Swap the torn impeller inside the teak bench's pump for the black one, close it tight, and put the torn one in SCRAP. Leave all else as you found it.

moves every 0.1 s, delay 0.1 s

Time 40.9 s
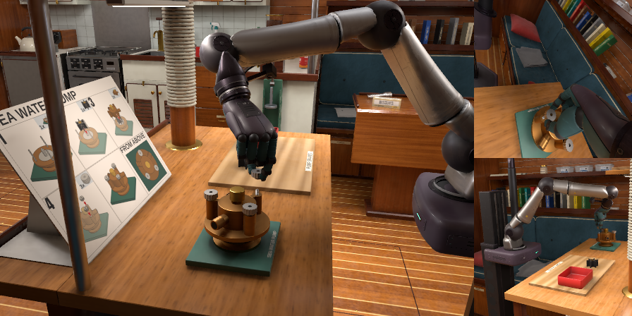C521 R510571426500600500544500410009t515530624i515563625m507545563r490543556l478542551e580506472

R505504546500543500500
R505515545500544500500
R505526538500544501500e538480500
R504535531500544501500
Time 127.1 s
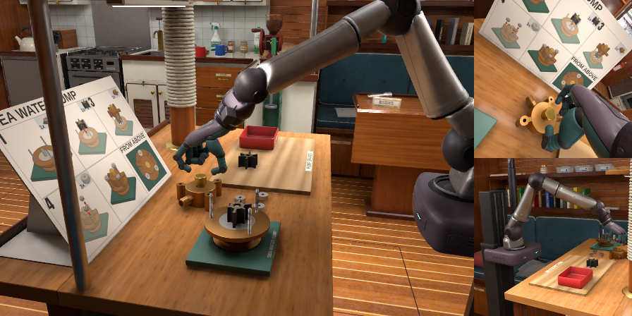C521 R480589463500600500402500522030t516516607i516578608m506543574r490541565l478540558e587502479

R501494501r500500501
Rl500499501
hold
hold
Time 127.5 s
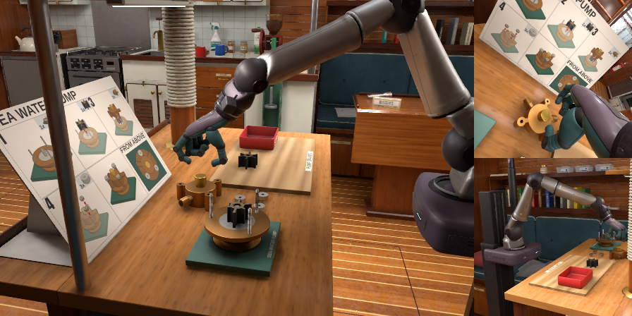C521 R480587463500600500402500522030t516516607i516578608m506543574r490540566l479539560e588502479

Rt500500501i500501502
Rt501495509i498508511
Rt501486515i498518516
Rt501477514i500523512
Rt499478506i501516504
Rt498487500i501507500
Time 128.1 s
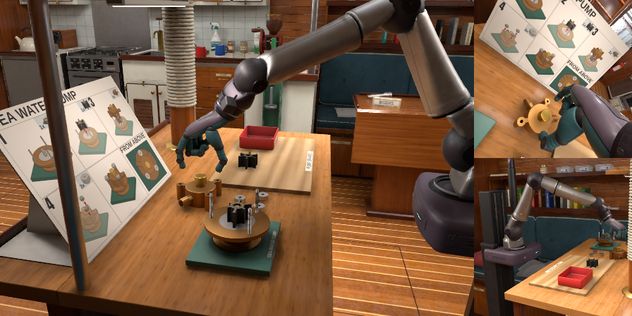C521 R480587463500600500402500522062t517496624i514602624m506543574r490540566l479539560e588502479

hold
Ri500502499
Rt499501500i500499500
R501492500t499502501i500498501
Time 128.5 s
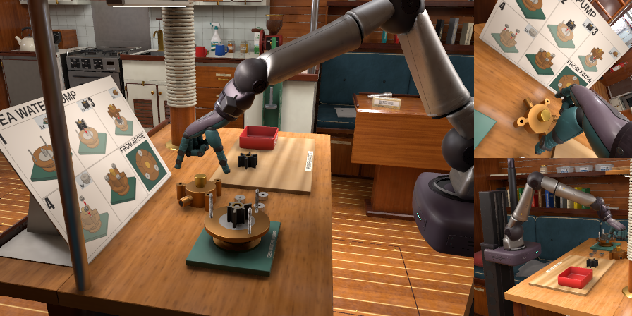C521 R480587463500600500402500522071t516488623i515605624m506543574r490540566l479539560e588502479

R502481499t500503501i500496501
R503472497500498500500t500504501
R504468495500496500500t500502501i500497501
R506469491500495500500t500504501i500498501
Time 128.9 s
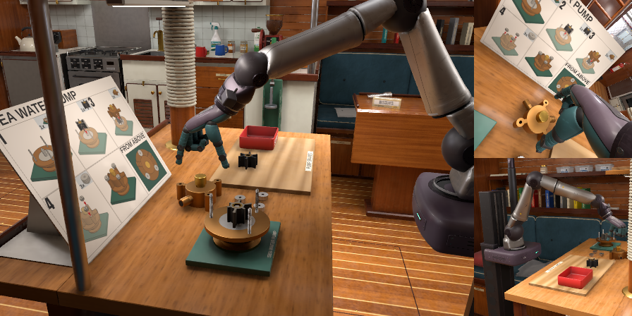C521 R480579462500600500402500520065t515492624i515601625m506543574r490540566l479539560e590500479

R508472486499494500500t500513503i500484503m500500499r500500499l500500499
R510476480499494500500t500504500i500496500m499500500r500499500l501500500
R512481476500493500500t500501499m500500501r500500501
R513488473500494500500t500502498i500504498m500500501r500500501l500500501
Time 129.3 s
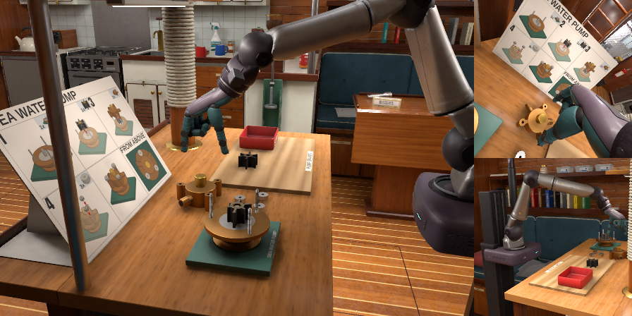C521 R482572457500600500401500514054t515499626i515592627m506543574r490540566l479539559e594498478

R514493471500493500500t500505498i500498499
R514496471500494500500t500505499i500496500
R515498471500493500500t500502500e505497497
R515499471500494500500t500518500i501481500m500500498r500500498l500500498e504498497
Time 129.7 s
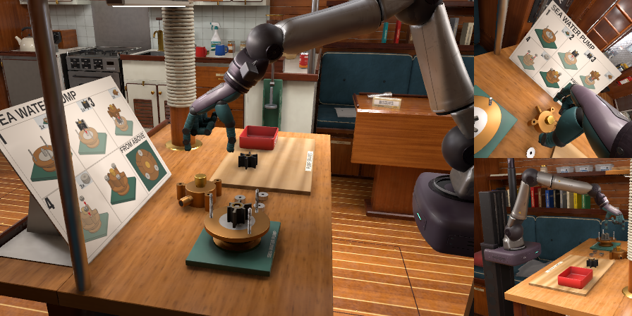C521 R486569447501600500400500506049t515504624i515592625m506543575r490540567l478539560e596497476

R515499471499494500500t500504500i500496500m500500499r500500499l501500500
R515499471499494500500t500502500i500497500
R515499470500493500500t500498500i499500500m500500501r500500501l500500501
R515499470500493500500t500506499i500492499l500500499
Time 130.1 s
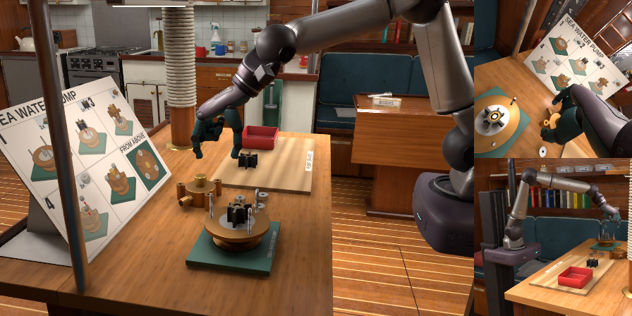C521 R491569437500600500400500499038t515511625i515584626m506543574r490540566l479539560e598496475

R515500470500493500500t502527495i503473495m500500498r500501498l500500498
R515500471500494500500t500504500i500498500m500500501r499500500l501500500
R515501471500494500500t499497501i499503501m500500501r500500501l500500501
R514504472500494500500t499492502r500500501
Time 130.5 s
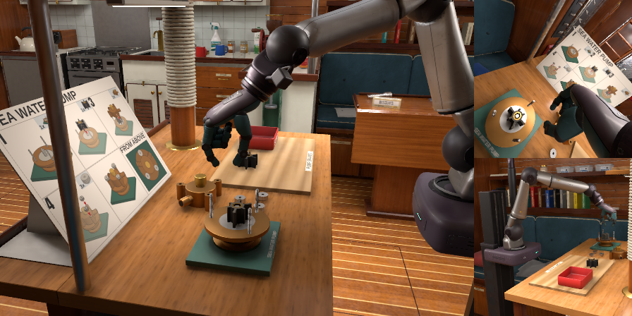C521 R496570425500600500401500490023t515521624i516573625m506543574r490540566l479539559e598495472

R514508472499494500500t500499500i499500500
R511513478499494501500t500506499i500494499m500500499
R508517484499495501500t501515497i502485497m500500497r500500497l501501498
R505516492500496500500t500506499i501495499m500500499r500500499l500500499
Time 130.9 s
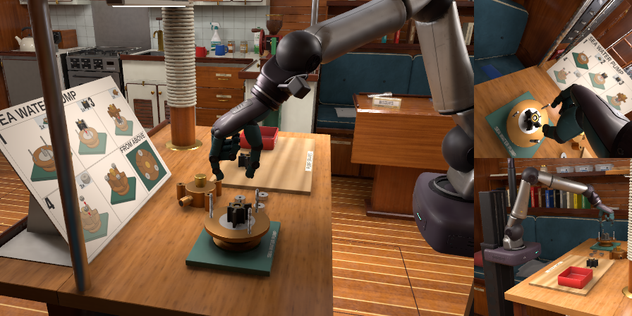C521 R499573417500600500401500483020t515523624i515571625m506543574r490540566l478539560e598495470

Rt499496501i499505501m500500501r500500501l500500501
R502503500t499492502l500500501
Ri499505501
hold
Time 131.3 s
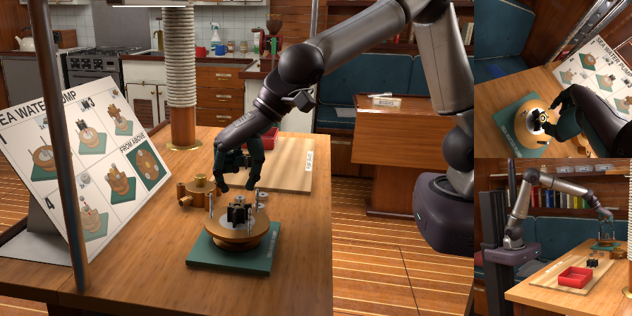C521 R500576415500600500402500481020t515522624i515572625m506543574r490540566l478539560e597496470

hold
hold
R501501501500492500500
R501503501500485500500
R501505501500479500500
